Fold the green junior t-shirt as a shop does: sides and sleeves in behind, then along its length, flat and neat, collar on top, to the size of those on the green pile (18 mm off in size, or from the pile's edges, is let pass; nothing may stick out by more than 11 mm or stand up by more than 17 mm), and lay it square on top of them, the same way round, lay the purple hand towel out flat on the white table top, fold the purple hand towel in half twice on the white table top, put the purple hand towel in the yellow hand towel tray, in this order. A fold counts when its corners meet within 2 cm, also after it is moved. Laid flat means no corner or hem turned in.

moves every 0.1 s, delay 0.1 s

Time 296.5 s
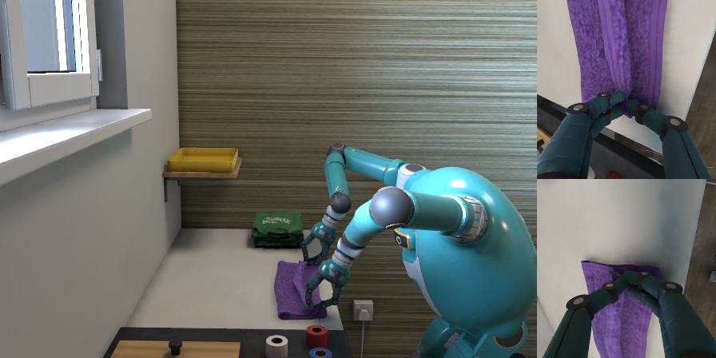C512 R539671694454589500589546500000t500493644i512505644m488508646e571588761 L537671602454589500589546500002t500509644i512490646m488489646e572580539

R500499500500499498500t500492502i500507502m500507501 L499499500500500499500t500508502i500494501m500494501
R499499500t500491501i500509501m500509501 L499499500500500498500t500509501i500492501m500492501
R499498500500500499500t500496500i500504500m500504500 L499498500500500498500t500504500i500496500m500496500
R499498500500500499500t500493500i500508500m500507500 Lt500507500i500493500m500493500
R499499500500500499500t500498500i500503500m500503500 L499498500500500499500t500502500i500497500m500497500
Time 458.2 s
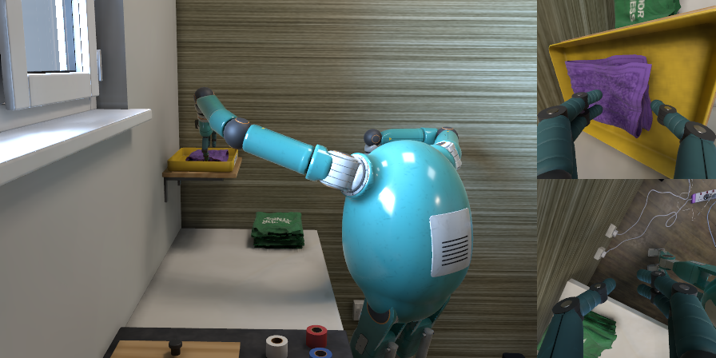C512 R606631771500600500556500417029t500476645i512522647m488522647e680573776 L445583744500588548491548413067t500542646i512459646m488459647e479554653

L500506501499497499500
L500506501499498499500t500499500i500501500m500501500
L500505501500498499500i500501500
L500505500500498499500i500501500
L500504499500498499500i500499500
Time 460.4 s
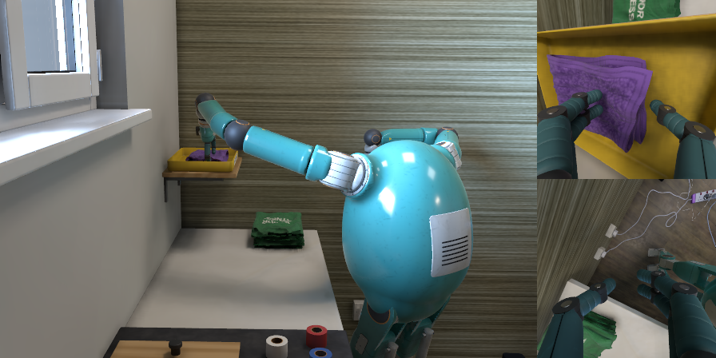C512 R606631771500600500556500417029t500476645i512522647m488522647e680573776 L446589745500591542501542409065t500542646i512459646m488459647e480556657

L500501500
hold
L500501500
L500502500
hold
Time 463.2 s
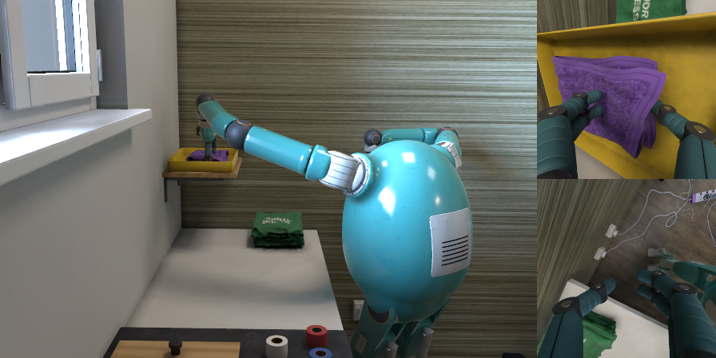C512 R606631771500600500556500417029t500476645i512522647m488522647e680573776 L446590749500590544500544410066t500542645i512459646m488459647e481556660

Lt500499500
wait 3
Li500501500
hold
L500499500501500500500
L500499500502500500500m500501500
L500499500502500500500
L500499500503499500500t500496500i500503500m500503500
L500498500504499500500t500497500m500503500
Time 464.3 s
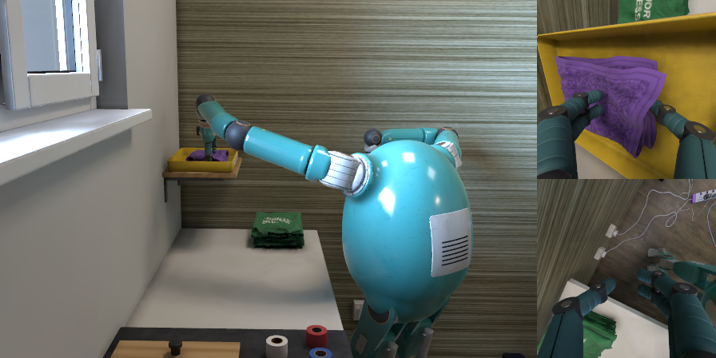C512 R606631771500600500556500417029t500476645i512522647m488522647e680573776 L446589749500589546500546411065t500541645i512460647m488460647e480557658

L500498499505500500500t500497500
L500497499506500500500t500497500i500503500m500503500
L500497499507500500500t500497500
L500497499507500500500t500497500i500503500m500503500
L500497499506500500500t500497500
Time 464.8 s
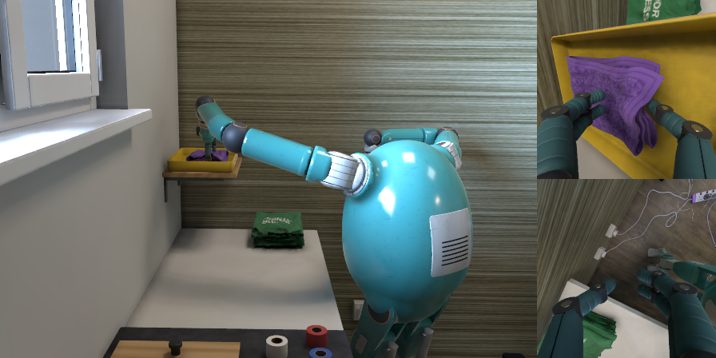C512 R606631771500600500556500417029t500476645i512522647m488522647e680573776 L446588749500583556500556417056t500537646i512464647m488464647e478558650

L500496500506500500500i500503500m500503500
L500497499506500500500t500497500
L500497499506500500500i500503500m500503500
L500496499507500500500t500496500
L500496499507500500500t500498500i500503500m500503500
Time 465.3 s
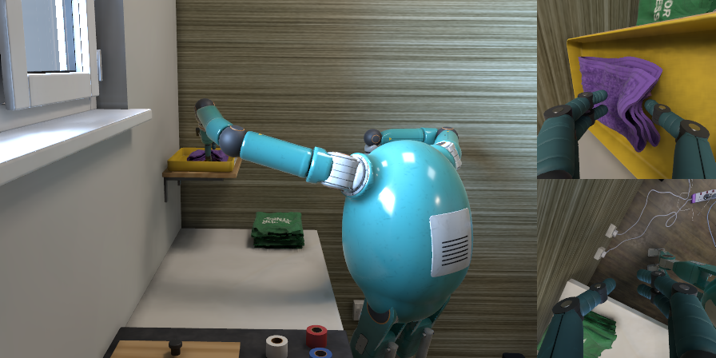C512 R606631771500600500556500417029t500476645i512522647m488522647e680573776 L446586749499576565500565424050t500534646i512467647m488467647e476560644

L500497499506500500500t500497499
L500497499506500500500t500499500i500502500m500502500
L500497499506500499500t500496499i500502499m500503499
L500496499506500499500t500500501i500501500m500501500
L500496499506500500500t500497500i500503500m500503500
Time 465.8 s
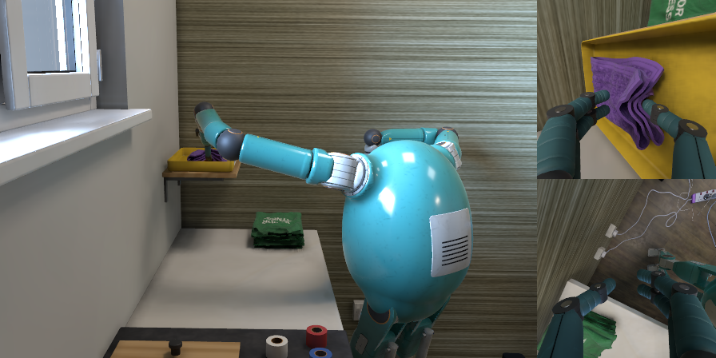C512 R606631771500600500556500417029t500476645i512522647m488522647e680573776 L446584748500568574501574432043t500530645i512470646m488470646e475561638

L500496499507500500500t500500501i500501500m500501500
L500497499506500500500i500501500m500501500
L500498499505500500500i500501500
L500497499504500500500
L500498500503500500500t500500499
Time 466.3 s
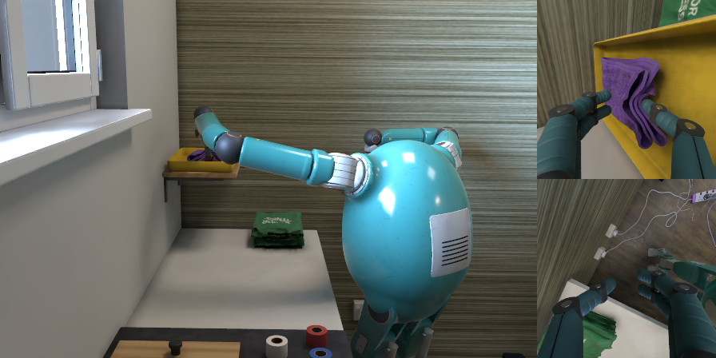C512 R606631771500600500556500417029t500476645i512522647m488522647e680573776 L446582748499560580500580440041t500530646i512471646m488471646e475563634

hold
hold
hold
L500500499501501500500
L500501498t500497500i500502500m500503500
L499502497i500503500
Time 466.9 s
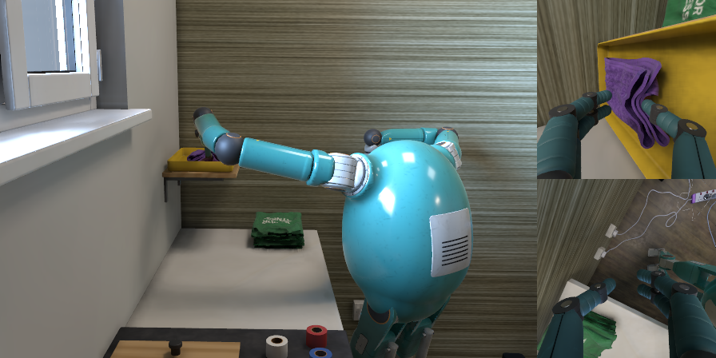C512 R606631771500600500556500417029t500476645i512522647m488522647e680573776 L446581748500557582500582443041t500530645i512472646m488471646e475563633

L499503498t500496500i500505500m500505500
L500503498t500496500m500505500
Lt500496500i500504500m500505500
L500502499t500496500i500504500m500505500
L500502499t500496500i500504500m500505500
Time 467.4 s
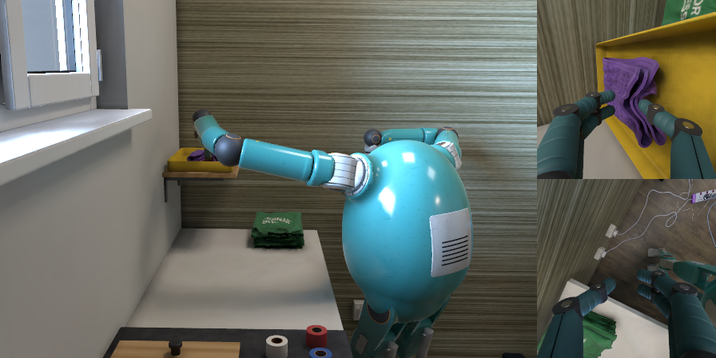C512 R606631771500600500556500417029t500476645i512522647m488522647e680573776 L446582747500557582500582443030t500525645i512477646m488477646e475564631

L500503498t500496500i500504500m500505500
L500502498t500496500i500504500m500505500
L500502499t500496500i500504500m500504500
L500502499t500496500i500504500
Lt500498500i500501500
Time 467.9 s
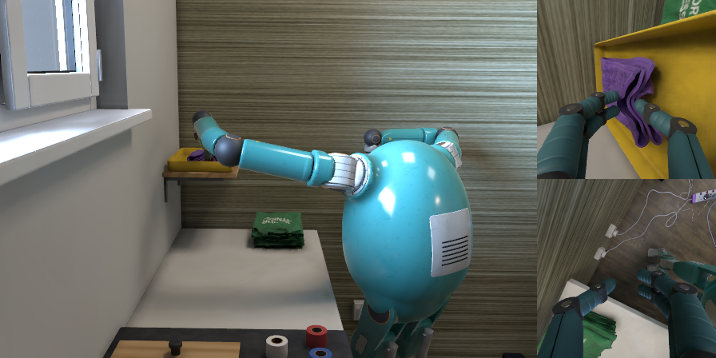C512 R606631771500600500556500417029t500476645i512522647m488522647e680573776 L446584746500557582500582443018t500518645i512483646m488484646e475564630

Lt500495499i500504499m500504499
Lt500499500i500501500m500501500
Lt500496499i500503499m500503499
Lt500494498i500505499m500505499
Lt500493497i500506498m500506498
Lt500494498
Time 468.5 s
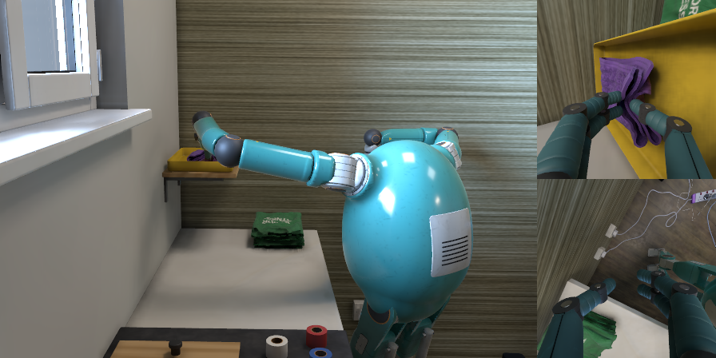C512 R606631771500600500556500417029t500476645i512522647m488522647e680573776 L446584746500557582500582443006t500512644i512488645m488489646e475564630

Lt500496499i500504499m500504499
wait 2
Lt500498500i500503500m500502500
hold
Lt500497499
Li500503499m500502500
Lt500496499i500504499
hold
Lm500502499
hold
Li500505498m500503499
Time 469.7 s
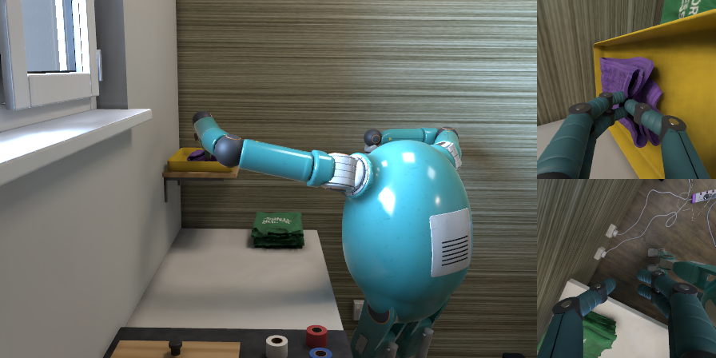C512 R606631771500600500556500417029t500476645i512522647m488522647e680573776 L446584746500557582500582443000t500506643i512493646m488497644e475564630

Lt500496499m500502500
Lt500498499i500503499m500500501
Lt500503501i500499500m500496501
L500500499499500500500t500506502i500497501m500493502
L500499499t500508502i500494501m500492501
L500498499498500500500m500494501
L500499498497500500500t500505500i500495500m500495500
L500499498496500500500t500503500m500496500
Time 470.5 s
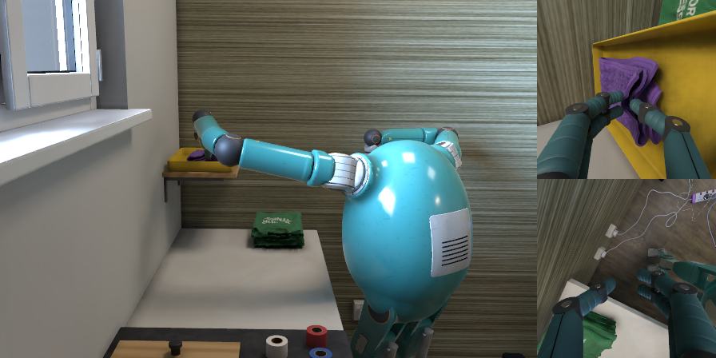C512 R606631771500600500556500417029t500476645i512522647m488522647e680573776 L446584745500560580500580440010t500514645i512487647m488488646e475563631

L500498498496500500500t500504500i500496500m500495500
L500498499495500500500t500504500i500495500m500495500
L501498499495500500500t500504500m500495500
L500498499495500500500t500506500i500494500m500494500
L500499499494500500500t500504500i500496500
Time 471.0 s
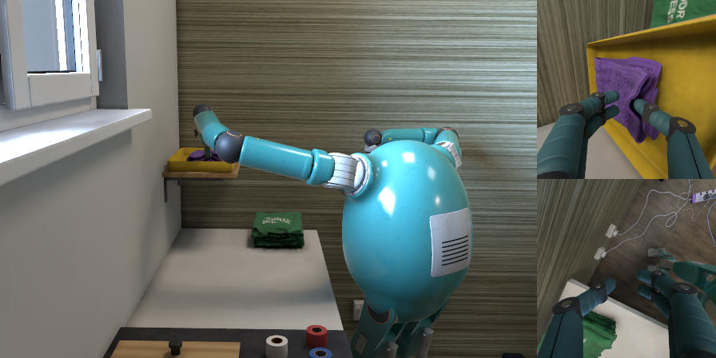C512 R606631771500600500556500417029t500476645i512522647m488522647e680573776 L446583744500566575500575434020t500519645i512482646m488482646e475562633

L501499500494500501500t500506500i500494500m500494500
L501500500494500501500
L500500500
hold
hold
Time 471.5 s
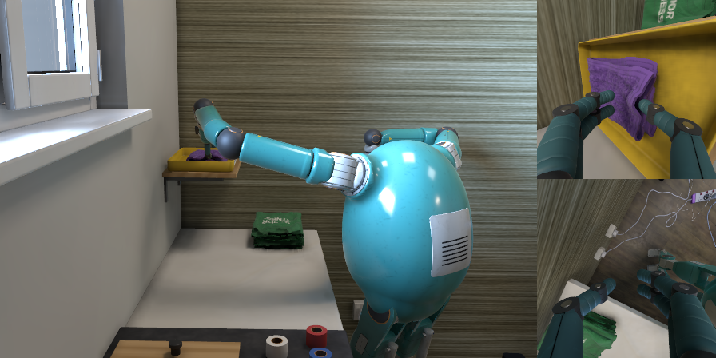C512 R606631771500600500556500417029t500476645i512522647m488522647e680573776 L446583744500572569500569428033t500526645i512476646m488475646e476560637

hold
L501500501497500502500t500503500i500497500m500497500
L501500501495500503500t500504500i500495500m500495500
L501501501494499502500t500505500i500494500m500495500
L500501501494499502500i500496500
L500501501494500502500t500505500i500495500m500495500
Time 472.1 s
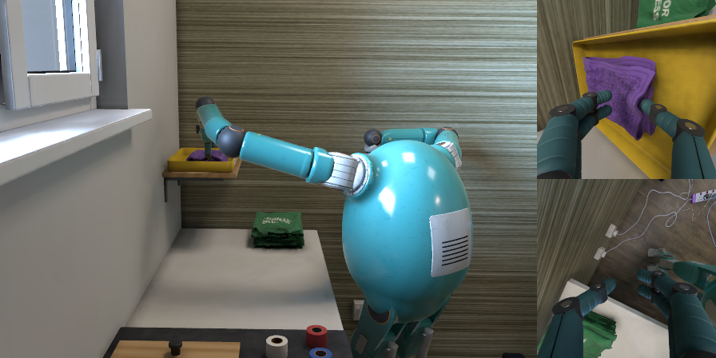C512 R606631771500600500556500417029t500476645i512522647m488522647e680573776 L446583744497577564498564423042t500530645i512471647m488471646e476558641

L501502500494500502500
L501501500494500502500t500506500i500494500m500494500
L501501501495500502500t500504500i500496500m500496500
L500502501495499502500t500506500i500494500m500494500
L500503501494499502500t500504500i500496500m500496500
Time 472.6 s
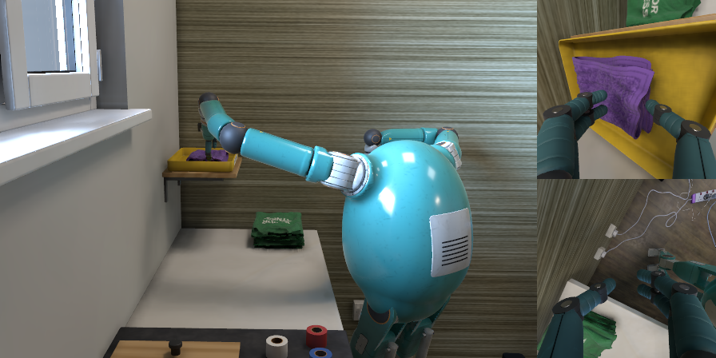C512 R606631771500600500556500417029t500476645i512522647m488522647e680573776 L447584744494582556496556417054t500536645i512465647m488465646e477556645

L501503502494500502500t500506500i500494500m500494500
L501502502495500502500t500504500i500496500m500496500
L501503502495499502500t500505500i500495500m500494500
L500503502494499503500m500496500
L501503503494499503500t500505500i500494500m500494500
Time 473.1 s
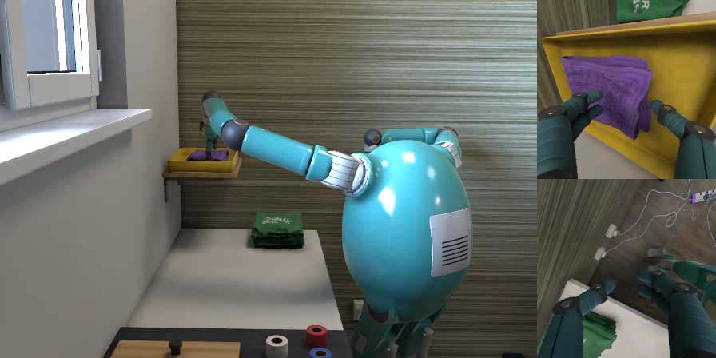C512 R606631771500600500556500417029t500476645i512522647m488522647e680573776 L447585745491588547495547412067t500543645i512459647m488459646e478555650

L501504503495499502500i500496500m500497500
L500505503495499502500t500506500i500494500m500495500
L501504503495500502500t500504500i500497500
L501503503495500502500t500505500i500495500m500495500
L500503504496499502500i500497500
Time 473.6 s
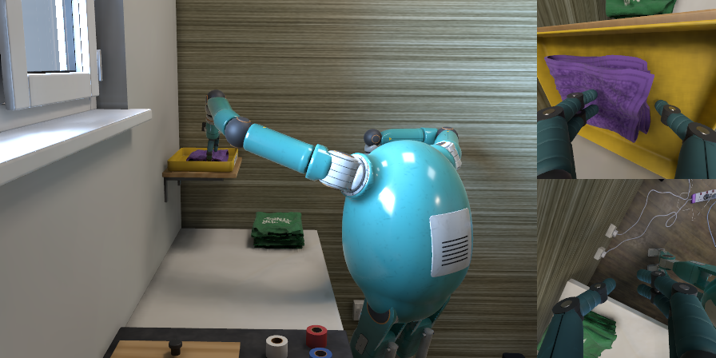C512 R606631771500600500556500417029t500476645i512522647m488522647e680573776 L447587746486591538494538408080t500549646i512452647m488452647e480554656

L500504504497499501500t500504500i500496500m500496500
L501504504497500501500
L500502503498500501500i500497500m500497500
L500501502498499501500
L500501501t500501500
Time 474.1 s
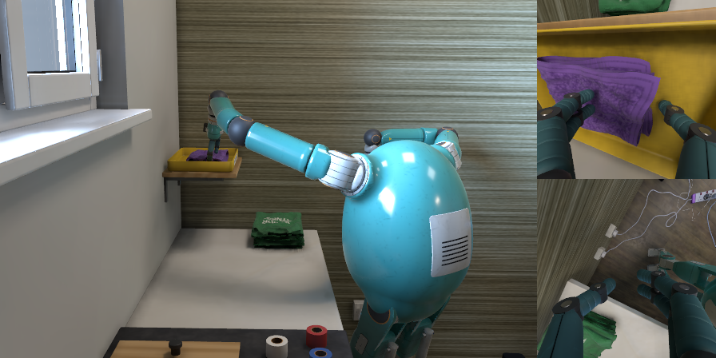C512 R606631771500600500556500417029t500476645i512522647m488522647e680573776 L447589748484593532494532405089t500554646i512448647m488448647e482553661

L500501501
hold
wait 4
L500501501
L500501502
L500501503
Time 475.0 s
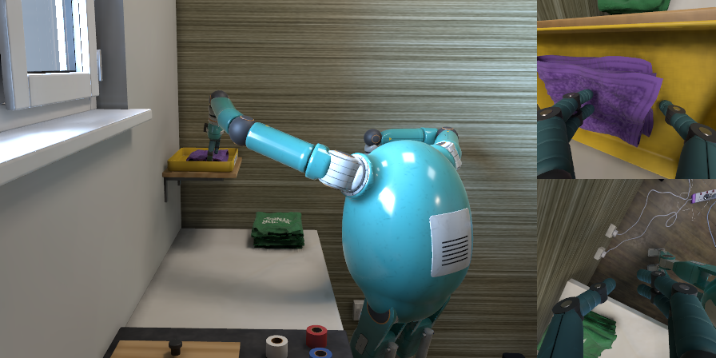C512 R606631771500600500556500417029t500476645i512522647m488522647e680573776 L447590749483594531495531405091t500555646i512447647m488447647e483553663

L500501504500501500500
L500501505t500499500i500501500m500501500
L500501505
L500501506501500499500i500500499
L500500506502500499500t500495500i500503500m500503500
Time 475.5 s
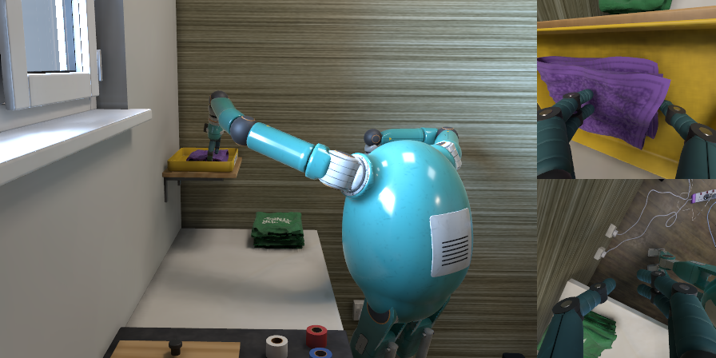C512 R606631771500600500556500417029t500476645i512522647m488522647e680573776 L447590750483594531494531405091t500555645i512447647m488447647e484554665

L500500506503500499500t500492500i500505500m500505500
L499500503504501498500t500490501i500507501m500507501
L499499501504501498500t500493500m500505500
L499499499504500499500t500494500i500505500m500505500
L501499499504500499500
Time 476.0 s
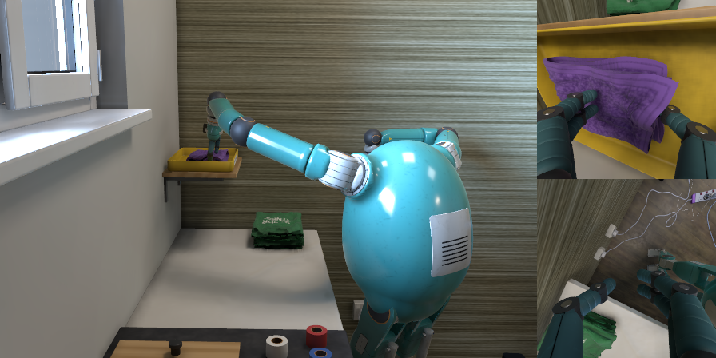C512 R606631771500600500556500417029t500476645i512522647m488522647e680573776 L447590753486592536494536407076t500545646i512453647m488453647e483555665

L500499499504501499500t500506500i500499500m500500499
L499499499504501499500t500504500i500499500m500499500
L499500498504500498500t500503500m500499500
L500499498504500498500t500499500i500502500m500502501
L500500498504501499500t500498500m500503500
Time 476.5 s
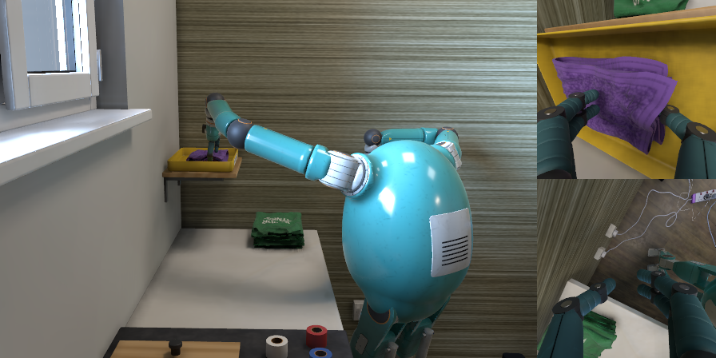C512 R606631771500600500556500417029t500476645i512522647m488522647e680573776 L447589752489589544495543410075t500546646i512454647m488454646e481556659

L500500499504501499500t500494500i500505500m500506500
L499500499504500498500t500491499i500507499m500507499
L499499499504500498500m500507499
L499498499504500499500t500499500i500501500m500501500
L500499499504501499500t500501500i500501500m500500501
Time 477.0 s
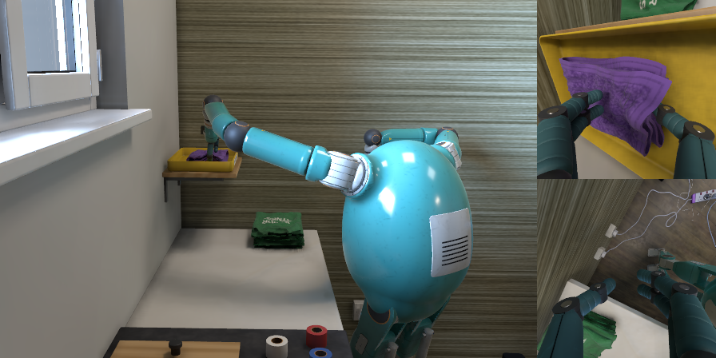C512 R606631771500600500556500417029t500476645i512522647m488522647e680573776 L447589752491586550495549413061t500539645i512461646m488462646e479557656

L500499499504501499500
L499499498503500499500t500499500i500502500m500502500
L500499498503500498500t500497500i500502500
L500499499504501498500t500498500
L499499499504501499500t500498500i500502500m500502500
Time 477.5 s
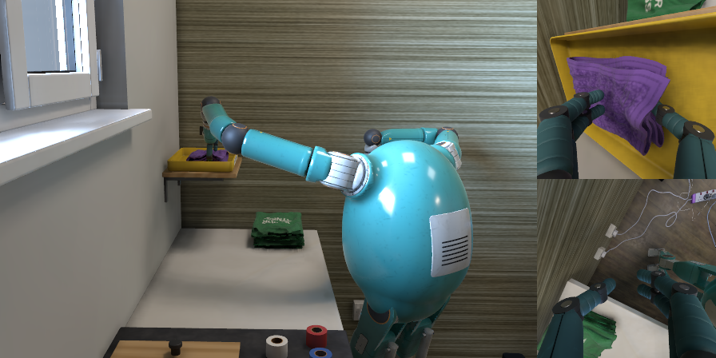C512 R606631771500600500556500417029t500476645i512522647m488522647e680573776 L447588751493583555496555417060t500539645i512462646m488463647e478558652

L499499499503500499500
L500499499503500499500t500498500
Li500501500m500502500
L500500499502500499500t500498500i500502500
hold
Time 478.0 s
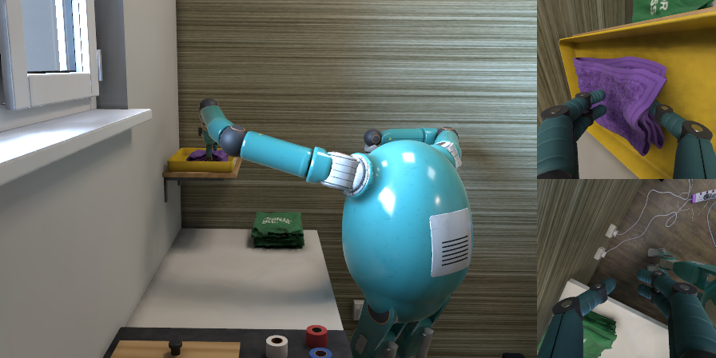C512 R606631771500600500556500417029t500476645i512522647m488522647e680573776 L447588751495580560496560420055t500536645i512464646m488465647e477560648

L499500500501500500500t500497500i500502500m500502500
Lt500499500m500501500
L500500500
Lt500501500
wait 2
L500500499500500498500t500499500m500501500
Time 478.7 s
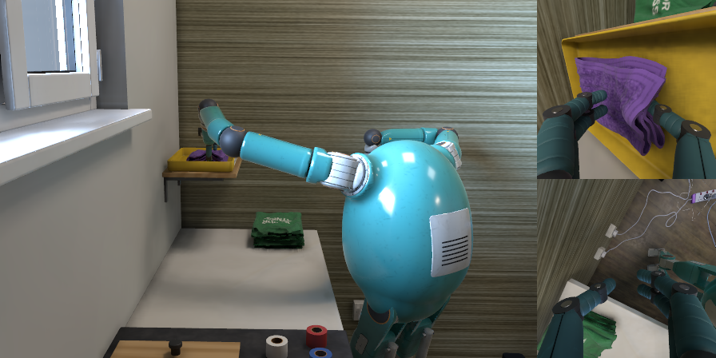C512 R606631771500600500556500417029t500476645i512522647m488522647e680573776 L446588751496579561496561421052t500535645i512466646m488466647e477560648

L499500498501500497500t500495500i500503500m500503500
L499501498t500497500
L500501498t500495500i500505500m500505500
L501501498t500495500i500505500m500505500
L500501498i500505500m500505500
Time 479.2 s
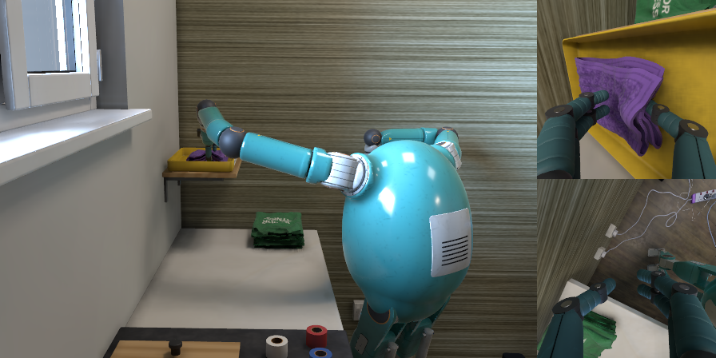C512 R606631771500600500556500417029t500476645i512522647m488522647e680573776 L446588750498578562498562422045t500531645i512469646m488470647e476560647

L500501498t500495500i500505500m500505500
L500502498t500495500i500505500m500505500
L500502497t500495500i500505500m500505500
Lt500495500i500505500m500505500
L499501498t500496500i500505500m500504500
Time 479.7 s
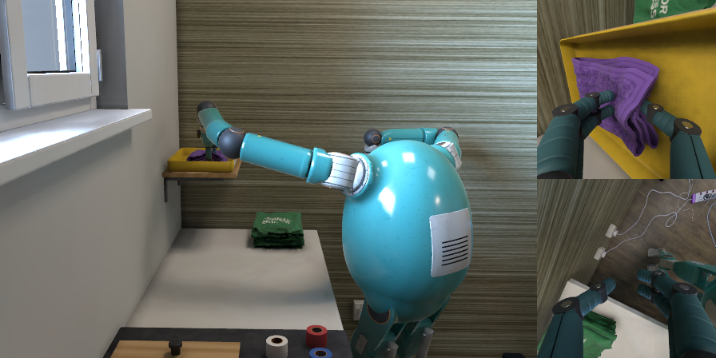C512 R606631771500600500556500417029t500476645i512522647m488522647e680573776 L446589748498578562498562422030t500524645i512476646m488477647e476561645

L500502498t500498500i500501500m500501500
L500502498t500495499i500504499m500504499
L500501498t500495500i500505500m500505500
L500501498i500504500
L500501498i500504500m500504500
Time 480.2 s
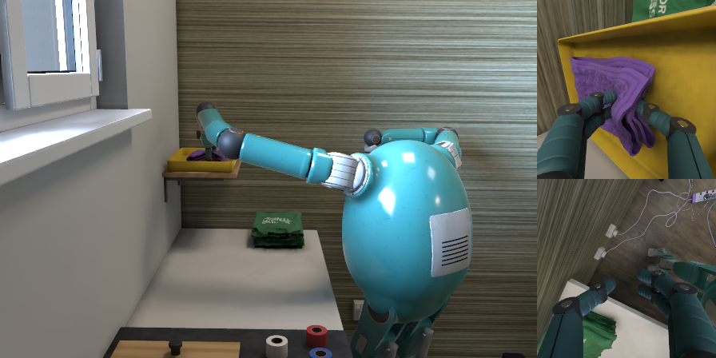C512 R606631771500600500556500417029t500476645i512522647m488522647e680573776 L446589747498578562498562422019t500518645i512482646m488482646e476561644

Li500501500m500501500
Lt500495498i500503499m500503499
Lt500492497i500505498m500506498
Lt500491497i500506498
Lt500494498
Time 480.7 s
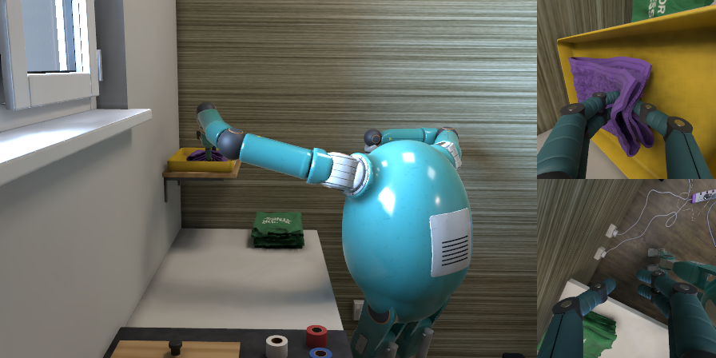C512 R606631771500600500556500417029t500476645i512522647m488522647e680573776 L446590747498578562498562422010t500513644i512485646m488486646e476561644

Lt500495498i500505499m500505499
Lt500495498
hold
Lt500494498
Li500505498m500505498
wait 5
L500499500
L500497500501500499500
L501495500503500499500
L501494500504499499500
L501492500504499499500
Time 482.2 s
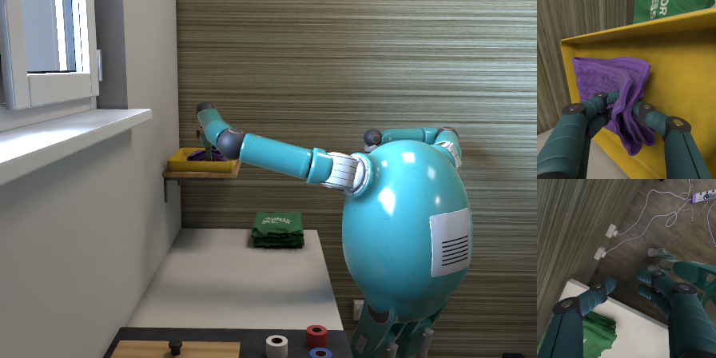C512 R606631771500600500556500417029t500476645i512522647m488522647e680573776 L446588747498577564499564423009t500512644i512486646m488487646e476561642

L501492500504500499500
L501492501504500499500
L501492501504500499500
L501492500505500499500
L501493500505500499500
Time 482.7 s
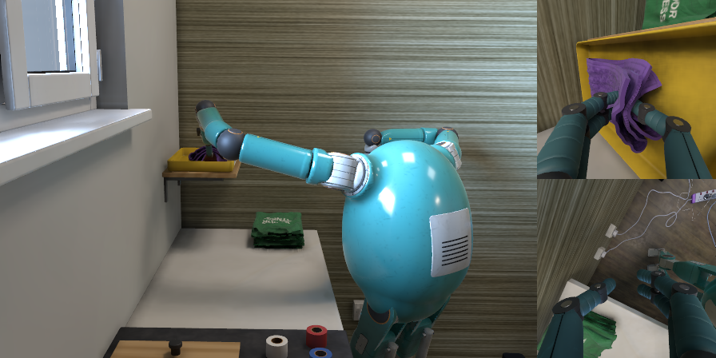C512 R606631771500600500556500417029t500476645i512522647m488522647e680573776 L447584748499572569500569428009t500512644i512486646m488487646e475561640

L501494500505500499500
L502493500505500500500
L501493500505500500500
L501493500505500500500
L502495500505500500500
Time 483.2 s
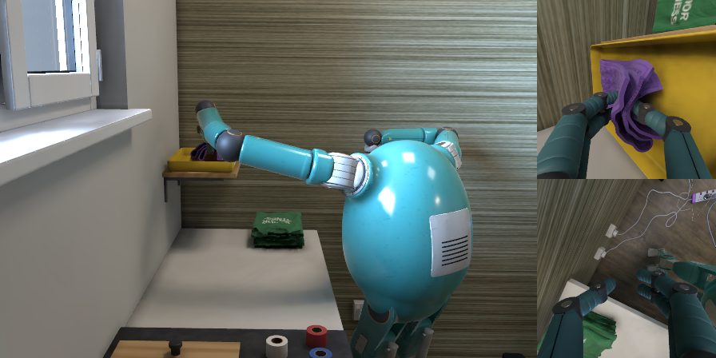C512 R606631771500600500556500417029t500476645i512522647m488522647e680573776 L448580748500565576501576435008t500512644i512486646m488487646e475562636

L502494500505500500500
L501494500504500500500
L501496500503500500500
L501498500503500500500
L500498500
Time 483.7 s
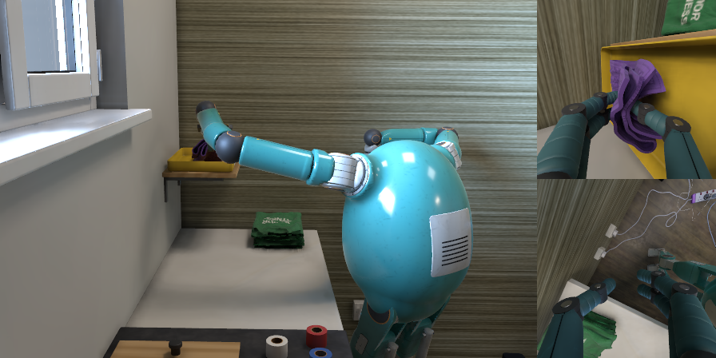C512 R606631771500600500556500417029t500476645i512522647m488522647e680573776 L448577748499559581501581441008t500511644i512486646m488487646e475562633

L500499500501500500500
hold
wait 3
L500499499
L500500499
L501500499
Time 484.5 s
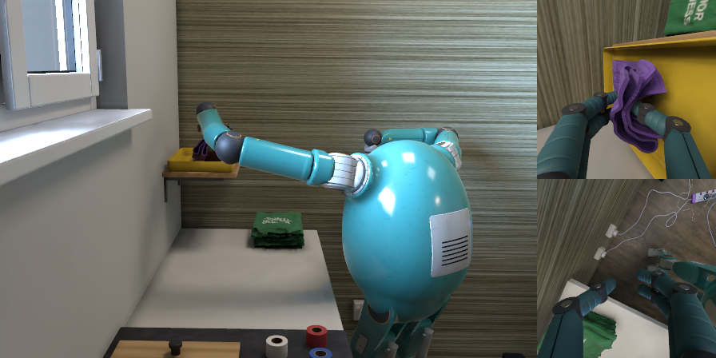C512 R606631771500600500556500417029t500476645i512522647m488522647e680573776 L448577748499558582501582442008t500511644i512486646m488487646e475562633

L501501498
L501501497
L501502496499501500500
L501502496
L501503496499500500500
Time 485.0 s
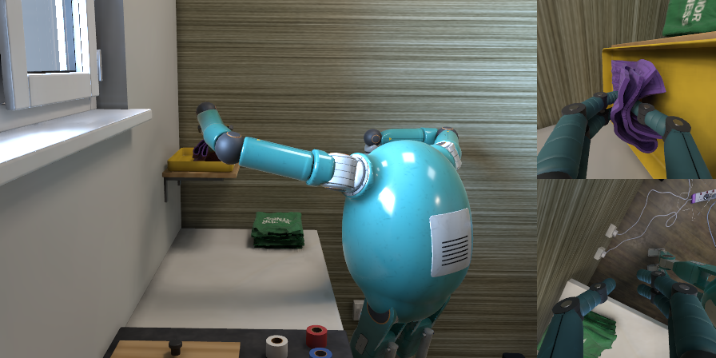C512 R606631771500600500556500417029t500476645i512522647m488522647e680573776 L449577746500558581500581442008t500511644i512486646m488487646e475562631

L501503495499500500500
L501504495498500500500
L501504496
L501505496498500500500
L500505497498500500500
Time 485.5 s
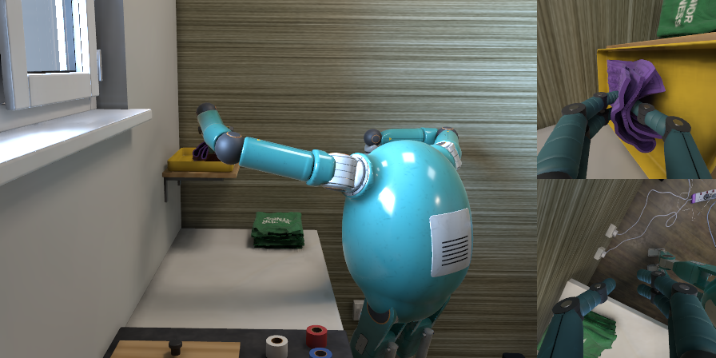C512 R606631771500600500556500417029t500476645i512522647m488522647e680573776 L450579744500560580500580440008t500511644i512486646m488487646e475562630

L500505498498500500500
L499505498497500500500
L499506498497500500500
L499505499497500500500
L499506499497500500500
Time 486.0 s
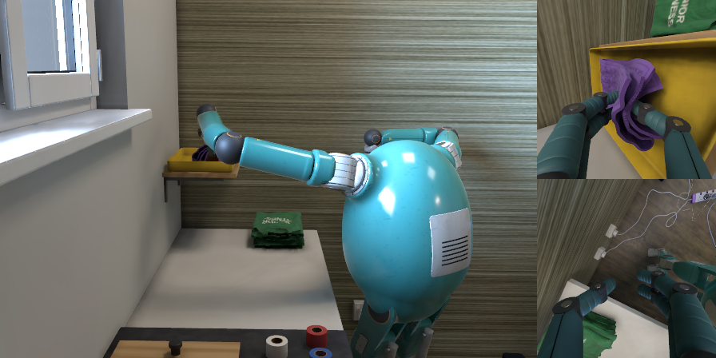C512 R606631771500600500556500417029t500476645i512522647m488522647e680573776 L449582743500564577500577436009t500512644i512486646m488487646e475562630

L499504500497500500500
L498504501496500500500
L497504502496500500500
L496504503497500500500
L495504504497500500500
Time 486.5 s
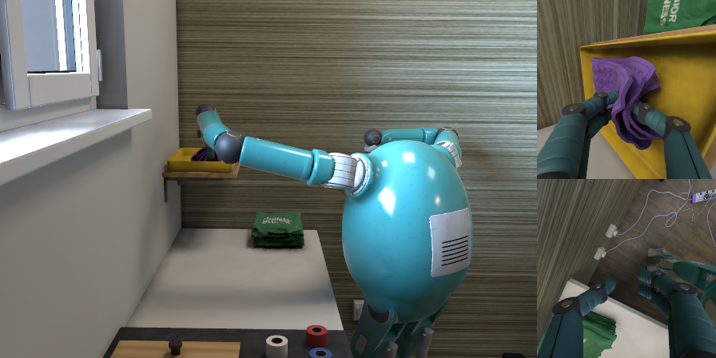C512 R606631771500600500556500417029t500476645i512522647m488522647e680573776 L448585743500569572500572431009t500512644i512486646m488487646e475562633

L496503505497500500500
L496503504497500500500
L496503504497500500500i500505499
L497502503
hold
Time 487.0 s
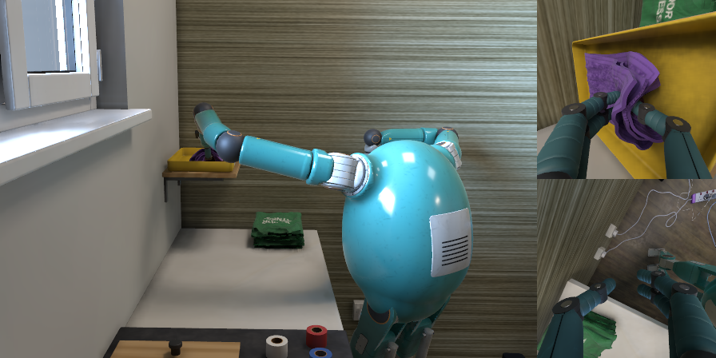C512 R606631771500600500556500417029t500476645i512522647m488522647e680573776 L446587745500573568500568427009t500512644i512486646m488487646e475562639

hold
hold
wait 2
L499501501499500500500
L497501502498500500500
L497502503498500500500
